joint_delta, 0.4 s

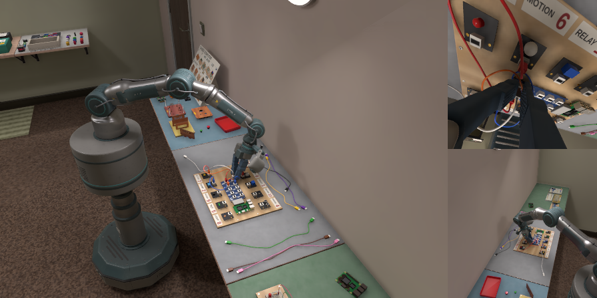R joints 55 69 58 -20 73 147, 339 -573 43, -44 6 -90, -21 -98 4, 9. Torso joints 221. Base. Camera -499 -1428 1063, 54 60 -58, 73 -68 -3

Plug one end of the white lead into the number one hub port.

R500507501495493505495 B500500500
